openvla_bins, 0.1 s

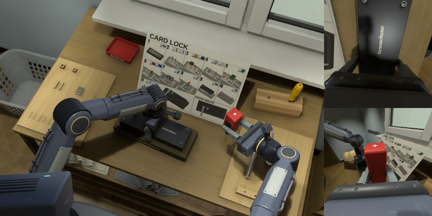R 231 54 1270, -64 -47 61, 74 -58 33, 42. L -27 73 1503, -1 49 87, -43 78 -45, 110. Base. Camera 1413, 1 -49 -87

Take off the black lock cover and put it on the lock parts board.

128 128 128 128 128 128 74 128 128 128 128 128 128 162 128 128 128
